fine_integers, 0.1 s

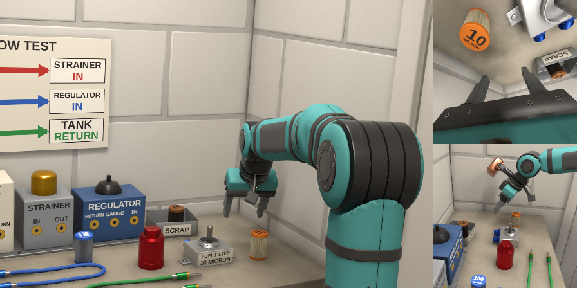R 724 -242 86, 46 -16 -87, 34 94 0, 70. Camera -510 595 580, 83 -51 -22, -51 -86 7
72412,-24208,8566,4526,25990,-1151,6978

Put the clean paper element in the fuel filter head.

72210,-24213,8816,4871,25948,-1232,6978
